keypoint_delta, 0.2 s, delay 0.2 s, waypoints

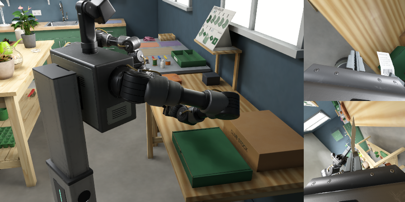R 54 651 1447, -28 18 94, -23 94 -25, 0. L -29 635 1629, 36 93 8, 68 -20 -70, 3. Base. Camera 1658, -1 41 91, 100 2 0

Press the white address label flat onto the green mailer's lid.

R501500499496505499499496501 L500499499502500498496502504 B500500357
